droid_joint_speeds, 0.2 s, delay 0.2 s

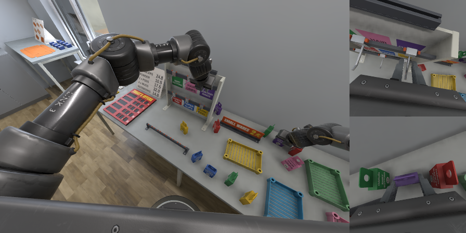R joints 83 68 -122 86 -31 -30 -38, 530 -639 59, 44 -36 -82, -63 -78 0, 54. L joints 101 -8 -97 63 -62 -9 -48, 665 -123 312, 48 -30 -83, -51 -86 1, 22. Torso joints 779. Base. Camera 128 4 692, 65 4 -76, 6 -100 0

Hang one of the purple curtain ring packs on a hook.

[0.24, 0.14, 0.10, 0.22, -0.33, -0.06, 0.02, 0.53, 0.05, 0.25, 0.12, 0.66, -0.16, -0.24, 0.35, 0.80, 0.000, 0.000, 0.000, 0.00]
